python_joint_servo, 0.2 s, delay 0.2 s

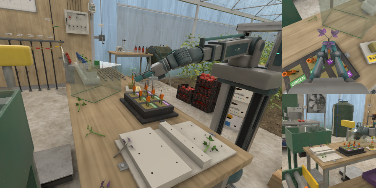R joints -3 82 51 51 -50 -39 60, 776 -67 995, 74 -44 -50, -50 -87 2, 4. Torso joints 695. Camera 1099 542 1174, -46 -81 -35, -88 47 7
arm.servo_j([-0.058, 1.437, 0.051, 0.051, -0.874, -0.678, 1.054])
arm.gripper.move(0.004)
torso.move(0.695)

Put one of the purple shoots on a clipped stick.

arm.servo_j([-0.059, 1.431, 0.052, 0.051, -0.877, -0.675, 1.063])
arm.gripper.move(0.005)
